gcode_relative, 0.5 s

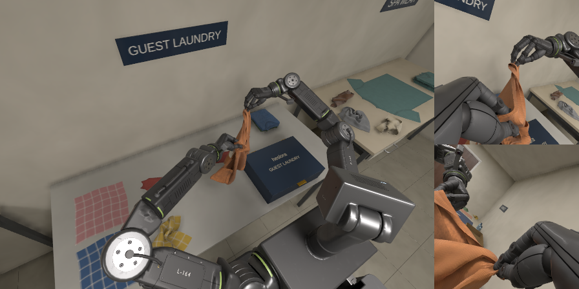R 580 -145 570, 9 57 -82, 15 80 58, 0, tips 11 39 103, 18 41 105, 3 42 106, -11 38 102, -23 39 92. L 443 -12 549, -28 -84 -47, -95 31 0, 0, tips 13 -34 105, 19 -43 106, 2 -42 105, -10 -38 103, -23 -40 91. Base. Camera 86 314 1116, 54 -34 -77, -49 -87 5

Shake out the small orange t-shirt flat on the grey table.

T1 G91 G1 X8.6 Y-8.5 Z-4.8
T2 G91 G1 X-35.2 Y-64.1 Z6.1 A0.7 B-0.3 C-0.7 S0.0
